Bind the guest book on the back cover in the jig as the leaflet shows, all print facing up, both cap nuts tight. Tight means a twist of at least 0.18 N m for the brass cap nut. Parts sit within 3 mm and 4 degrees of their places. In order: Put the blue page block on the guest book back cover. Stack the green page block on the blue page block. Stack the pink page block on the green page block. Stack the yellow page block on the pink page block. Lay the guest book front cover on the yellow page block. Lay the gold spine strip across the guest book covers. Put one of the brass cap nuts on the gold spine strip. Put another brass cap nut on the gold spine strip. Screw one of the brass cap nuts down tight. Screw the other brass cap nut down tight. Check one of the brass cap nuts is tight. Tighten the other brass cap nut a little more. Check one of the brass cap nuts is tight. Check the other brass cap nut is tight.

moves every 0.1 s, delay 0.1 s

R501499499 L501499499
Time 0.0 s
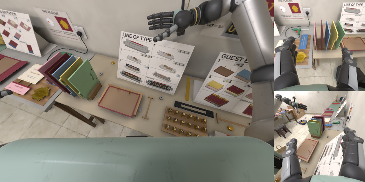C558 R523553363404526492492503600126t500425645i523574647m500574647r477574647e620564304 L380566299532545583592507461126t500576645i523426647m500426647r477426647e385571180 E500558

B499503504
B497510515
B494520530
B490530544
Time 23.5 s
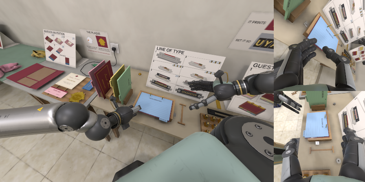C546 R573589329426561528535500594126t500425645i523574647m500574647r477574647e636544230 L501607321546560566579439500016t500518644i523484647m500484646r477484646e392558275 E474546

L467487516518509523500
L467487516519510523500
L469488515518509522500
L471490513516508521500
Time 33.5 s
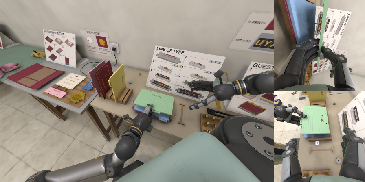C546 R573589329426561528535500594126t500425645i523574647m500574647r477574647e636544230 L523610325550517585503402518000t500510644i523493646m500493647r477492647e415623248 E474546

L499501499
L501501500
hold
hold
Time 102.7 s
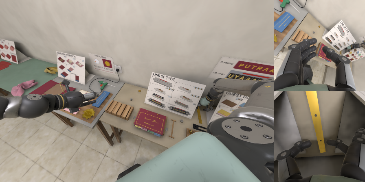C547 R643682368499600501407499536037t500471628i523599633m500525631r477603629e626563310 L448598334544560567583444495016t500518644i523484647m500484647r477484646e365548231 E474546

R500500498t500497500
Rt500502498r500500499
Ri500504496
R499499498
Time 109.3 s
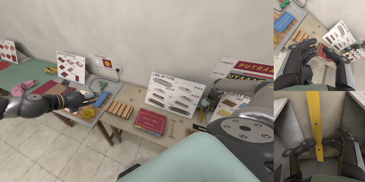C547 R644681365501600499410502543012t500482631i523559651m500512629r477569651e628562308 L448598334544560567583444495016t500518644i523484647m500484647r477484646e365548231 E474546

R500497496497496500500
R499497496497496500500
R499497495497496500500
R499497495497495499500
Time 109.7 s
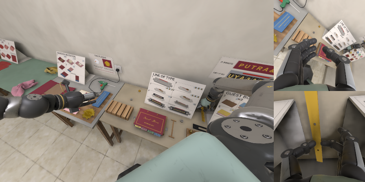C547 R644680364501600495407503537011t500482629i523558651m500511628r477569651e627562309 L448598334544560567583444495016t500518644i523484647m500484647r477484646e365548231 E474546

R499498495498496499500
R499498495498496500500
R500497495497496500500
R499497495497496500500
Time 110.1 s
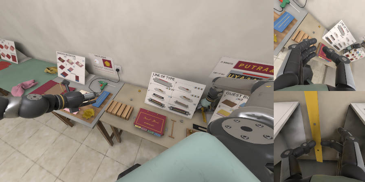C547 R644680362503600490405505529011t500482629i523558651m500511628r477569651e626563311 L448598334544560567583444495016t500518644i523484647m500484647r477484646e365548231 E474546

R499497495497496500500
R499498495498495500500
R499498495498495500500
R499498494497496500500
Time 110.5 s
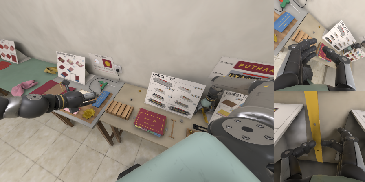C547 R644679361503599487403506523011t500482629i523558651m500511628r477569651e626563311 L448598334544560567583444495016t500518644i523484647m500484647r477484646e365548230 E474546

R499498495497496500500
R499498495498496500500
R499497495498496500500
R499497495498496500500
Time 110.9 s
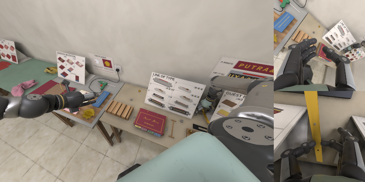C547 R644679359504599483402507517011t500482629i523558651m500511628r477569651e625564312 L448598334544560567583444495016t500518644i523484647m500484647r477484646e365548230 E474546

R498498495498495500500
R498498495497495500500
R499498495497495501500
R499498495498496501500
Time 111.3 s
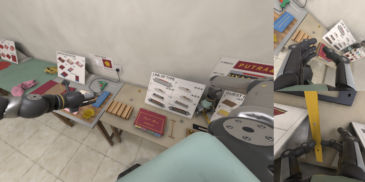C547 R643678357505598480401507509011t500482629i523558651m500511628r477569651e624564313 L448598334544560567583444495016t500518644i523484647m500484647r477484646e365548231 E474546

R498498495498496500500
R499498496
hold
hold
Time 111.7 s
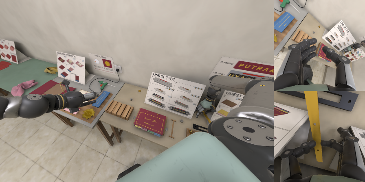C547 R643678355506597478400507504011t500482629i523558651m500511628r477569651e624564313 L448598334544560567583444495016t500518644i523484647m500484647r477484646e365548230 E474546

hold
R499498493497500501500
R499498488493500502500
R500498487492499502500
R500498488492497502500
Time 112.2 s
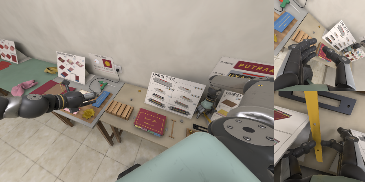C547 R643678353504596473400505504011t500482629i523558651m500511628r477569651e623565314 L448598334544560567583444495016t500518644i523484647m500484647r477484646e365548231 E474546

R499497489494494503500
R498497491496493503500
R497497492497492503500
R496498493498492504500
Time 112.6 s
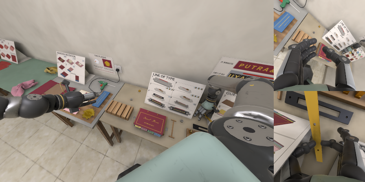C547 R643677348503593464400501496011t500482629i523558651m500511628r477569651e620568317 L448598334544560567583444495016t500518644i523484647m500484647r477484646e365548230 E474546

R495497494499492504500
R492497494500492504500
R489497495502493504500
R487496495503495503500
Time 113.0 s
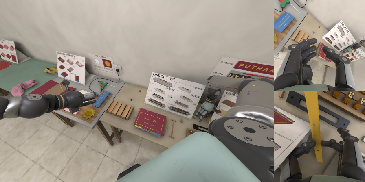C547 R640677346502593463402495483011t500482629i523558651m500511628r477569651e621566316 L448598334544560567583444495016t500518644i523484647m500484647r477484646e365548230 E474546

R485495495503497502500
R485495494504499502500
R487494491505501501500
R490493489505503499500
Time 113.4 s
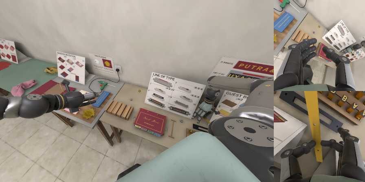C547 R634675345500595467403493477011t500482629i523558651m500511628r477569651e627562310 L448598334544560567583444495016t500518644i523484647m500484647r477484646e365548231 E474546

R491493487504504499500
R492493486504505500500
R494493486504505499500
R495493485504506499500
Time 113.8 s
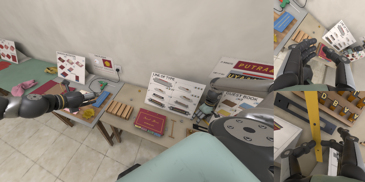C547 R630672339500597475401496484011t500482629i523558651m500511628r477569651e633554299 L448598334544560567583444495016t500518644i523484647m500484647r477484646e365548231 E474546

R494493485505506499500
R494493485505505500500
R493493485505504500500e509492478
R492493485505504500500
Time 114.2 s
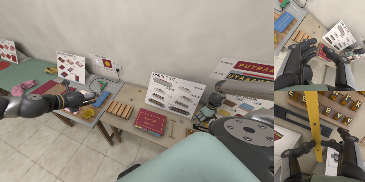C547 R628670334499598481400498491011t500482629i523558651m500511628r477569651e636550292 L448598335544560567583444495016t500518644i523484647m500484647r477484646e365548231 E474546

R487491481506503500500
R483489477507502499500
R476486475509500500500
R469485477509497501500
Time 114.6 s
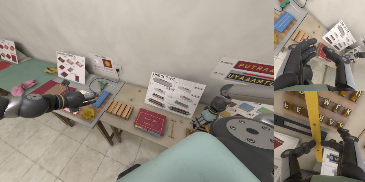C547 R623667326500599490400499495011t500482629i523558651m500511628r477569651e640545281 L448598335544560567583444495016t500518644i523484647m500484647r477484646e365548231 E474546

R463486484506492500500
R459489494504488500500e500503501
R457492502502485501500e498510514
R457494506500484501500
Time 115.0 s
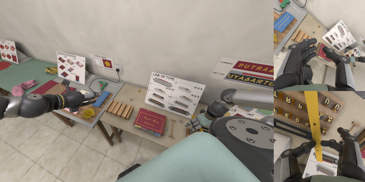C546 R607661321500600500401500484011t500482629i523558651m500511628r477569651e641542274 L448598335544559567583444495016t500518644i523484647m500484647r477484646e365548232 E474546

R457495507500483500500
R456495508500483500500
R456496510500483500500
R458497511500483500500
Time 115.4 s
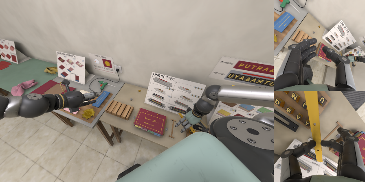C547 R588659324499600500409500460011t500482629i523558651m500511628r477569651e639547286 L448598335544560567583444495016t500518644i523484647m500484647r477484646e365548231 E474546

R459498513500483500500
R459499515500483500500
R460500517500483500500
R461501519500483500500
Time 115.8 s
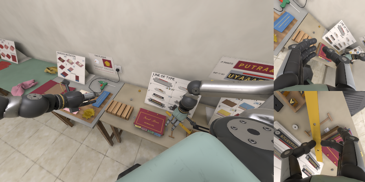C547 R570658330499600500422500437011t500482629i523558651m500511628r477569651e631555303 L448598335544560567583444495016t500518644i523484647m500484647r477484646e365548231 E474546

R463503521500483500500e469515538
R462504522501482500500e466512537
R463504523501483500500
R464504523501483500500
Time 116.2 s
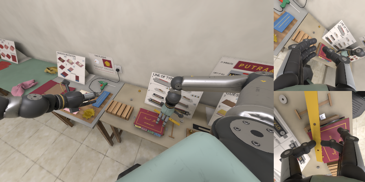C547 R553660339499600500442500419011t500482629i523558651m500511628r477569651e619562320 L448598334544560567583444495016t500518644i523484647m500484647r477484646e365548231 E474546

R467504521500485500500
R470504520500488500500e468506523
R476504517501493500500e473499519
R484504512
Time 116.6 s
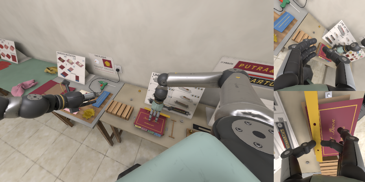C547 R539662349500600500461500408011t500482629i523558651m500511628r477569651e605566331 L448598334544560567583444495016t500518644i523484647m500484647r477484646e366548231 E474546

R492502506
R498500501500500500500
hold
hold
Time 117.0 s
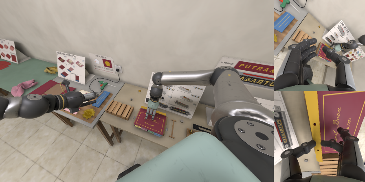C547 R534664353500600500463500407011t500482629i523558651m500511628r477569651e600566334 L448598334544560567583444495016t500518644i523484647m500484647r477484646e366548230 E474546

Ri500504498r500503499
Ri500509498
Rr500503499
Ri500508498r500503499
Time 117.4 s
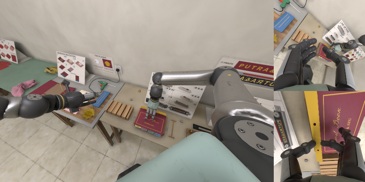C547 R534664353500600500463500407011t500482629i523564650m500511628r477572650e600566334 L448598334544560567583444495016t500518644i523484647m500484647r477484646e366548231 E474546

Ri500508497r500503499
Ri500508497r500503499
Ri500508497r500503498
Ri500508497r500503498
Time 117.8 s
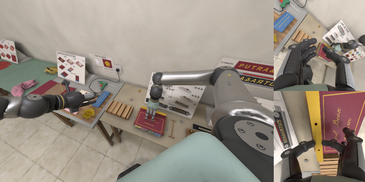C547 R534664353500600500463500407015t500481629i523573647m500513629r477574648e600566334 L448598334544560567583444495016t500518644i523484647m500484647r477484646e366548231 E474546

Ri500508496m500489494
hold
hold
R501501499
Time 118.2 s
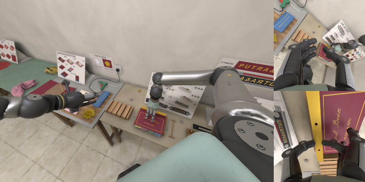C547 R534664353500600500463500407016t500480630i523581643m500513630r477572649e600566334 L448598334544560567583444495016t500518644i523484647m500484647r477484646e366548231 E474546

R501503500
R502504500
R502504500
R502504500
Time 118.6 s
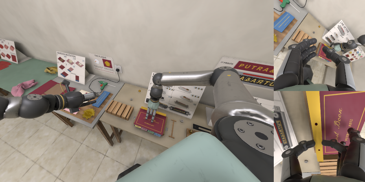C547 R535665353500600500463500407016t500480630i523582643m500513630r477572649e600566334 L448598334544560567583444495016t500518644i523484647m500484647r477484646e366548231 E474546

R501503500
hold
R500500499
hold
hold
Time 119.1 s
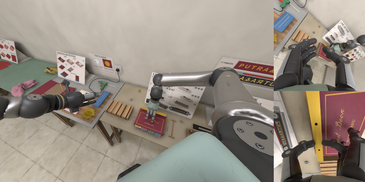C547 R535667354500600500463500407016t500480630i523582643m500513630r477572649e600567334 L448598334544560567583444495016t500518644i523484647m500484647r477484646e366548231 E474546

Ri500506497r500503499
Ri500508496
Ri500508495
Ri500508495r500503498
Ri500507495r500503498
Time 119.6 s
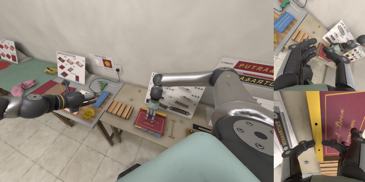C547 R535667354500600500463500407016t500480630i523589639m500513630r477574648e600567334 L448598334544560567583444495016t500518644i523484647m500484647r477484646e366548231 E474546

Ri500507495
Ri500507494r500507496
Ri500507494r500508496
Ri500506495r500508496
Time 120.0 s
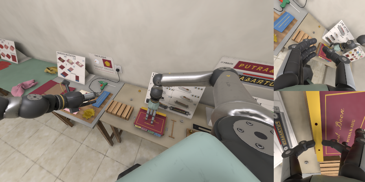C547 R535667354500600500463500407016t500480630i523597634m500513630r477577646e600567334 L448598334544560567583444495016t500518644i523484647m500484647r477484646e366548231 E474546

hold
hold
Ri500501499r500503498
Rr500505497
Rr500505497
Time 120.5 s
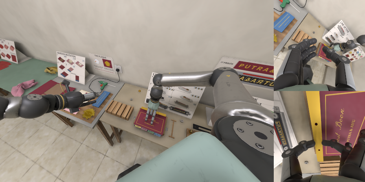C547 R535667354500600500463500407016t500480630i523603629m500513630r477585642e600567334 L448598334544560567583444495016t500518644i523484647m500484647r477484646e366548231 E474546

Rr500505497
Rr500503498
Rr500503498
Rr500503498
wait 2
Rr500503498
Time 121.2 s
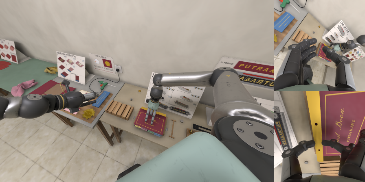C547 R535667354500600500463500407016t500480630i523603628m500513630r477593637e600567334 L448598334544560567583444495016t500518644i523484647m500484647r477484646e366548231 E474546

hold
Rr500503498
Rr500503498
Rr500503498
Rr500503498
Rr500503498
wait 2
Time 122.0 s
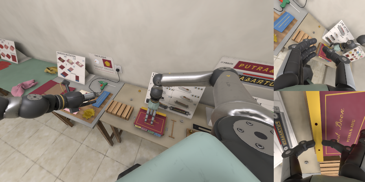C547 R535667354500600500463500407016t500480630i523603628m500513630r477598633e600567334 L448598334544560567583444495016t500518644i523484647m500484647r477484646e366548231 E474546

R501505498
R501509498
R501506499
R500501499
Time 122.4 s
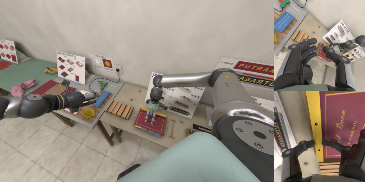C547 R535669353500600500463500407016t500480630i523603628m500513630r477599632e600568334 L448598334544560567583444495016t500518644i523484647m500484647r477484646e366548231 E474546

hold
R500499499
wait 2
R500501499501499500500
R499502499
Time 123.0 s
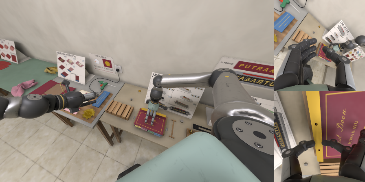C547 R535669353500600500463500407016t500480630i523603628m500513630r477599632e600568334 L448598334544560567583444495016t500518644i523484647m500484647r477484646e366548231 E474546

R500502499
R501501500
R500501500
R499501499
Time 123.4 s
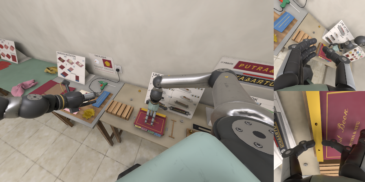C547 R535671354500600501464501407016t500480630i523603628m500513630r477599632e600569334 L448598334544560567583444495016t500518644i523484647m500484647r477484646e366548231 E474546

R499501499
R500502499
R501502499
R501501499
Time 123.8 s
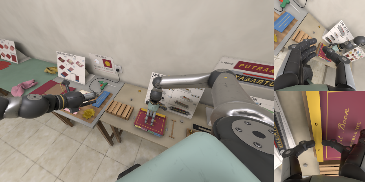C547 R535672354500600501464501407016t500480630i523603628m500513630r477599632e599569334 L448598334544560567583444495016t500518644i523484647m500484647r477484646e366548231 E474546

R500500500
R499500500
R499500499
R499500498
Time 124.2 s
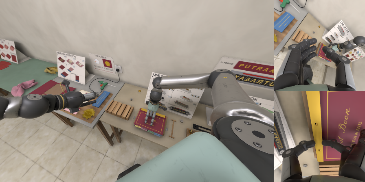C547 R535672354500600501464501407016t500480630i523603628m500514630r477599632e599570334 L448598334544560567583444495016t500518644i523484647m500484647r477484646e366548231 E474546

R500500498
R502499498
R502499498
R500499499
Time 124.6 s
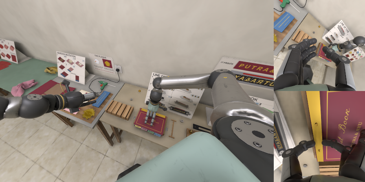C547 R535672353500600501464501407016t500480630i523603628m500514630r477599632e599570334 L448598334544560567583444495016t500518644i523484647m500484647r477484646e366548230 E474546

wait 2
Rt500505498m500494497r500501499
R500500499t500500499m500499500r500501500
Rt500499500m500501500
Rr500499501
